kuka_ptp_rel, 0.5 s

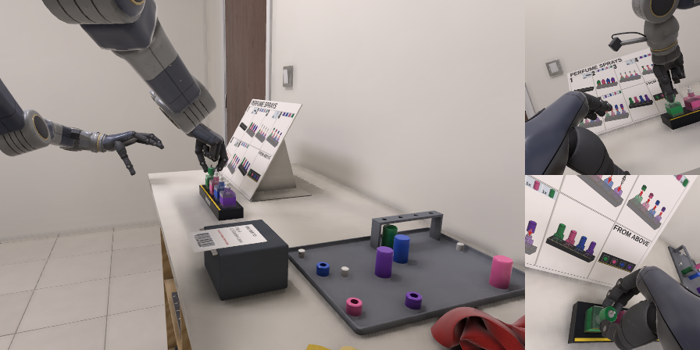R joints -15 61 -48 39 5 -102 109, 601 -42 922, 1 0 -100, 36 -93 1, 14, tips 15 32 124, 24 61 125, 6 61 125, -10 43 56, -22 41 51. L joints 16 43 25 35 65 -91 -84, 604 199 929, 16 -73 -66, -57 48 -66, 96, tips 15 12 123, 21 -106 124, 4 -106 125, -13 -107 122, -28 -104 102. Torso joints 655. Base. Camera -263 -584 1149, 89 39 -24, 41 -91 1

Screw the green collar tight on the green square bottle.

R: PTP_REL {A1 0.03, A2 -0.02, A3 0.00, A4 0.06, A5 -0.01, A6 -0.02, A7 0.00}
R: GRIP(20.1)
R: SET_thumb({thumb_x -2.1, thumb_y -18.3, thumb_z 5.2})
R: SET_index({index_x 1.7, index_y 11.1, index_z 2.1})
R: SET_middle({middle_x 0.1, middle_y 10.7, middle_z 3.2})
L: PTP_REL {A1 -0.02, A2 -0.03, A3 0.00, A4 0.06, A5 0.01, A6 0.00, A7 0.02}
